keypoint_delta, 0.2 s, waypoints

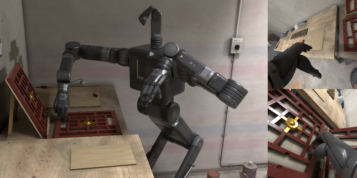R -347 615 1419, -7 99 11, 12 11 -99, 0, tips 15 38 124, 16 60 125, 7 45 62, -11 43 55, -22 42 50. L 81 416 1181, 0 100 0, 70 0 72, 96, tips 15 12 123, 21 -106 124, 4 -106 125, -13 -107 122, -28 -104 102. Base. Camera 1497, 1 30 95, 100 -2 0

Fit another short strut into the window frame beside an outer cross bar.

R495503497510500502510500502t502512496i502489496m500500500r500499500l501500500 L500500500 B500500500
